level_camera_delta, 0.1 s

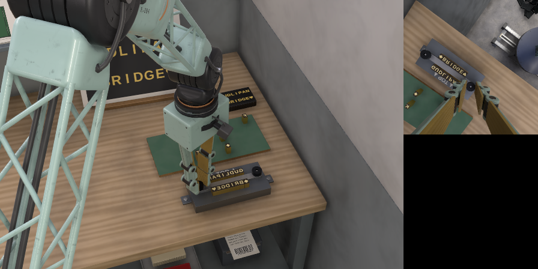R -23 1012 876, 0 100 0, -70 0 -71, 24. Base. Camera 1077, -1 70 71, 100 1 0

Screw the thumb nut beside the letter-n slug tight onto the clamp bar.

R500500500500541500476 B500500500
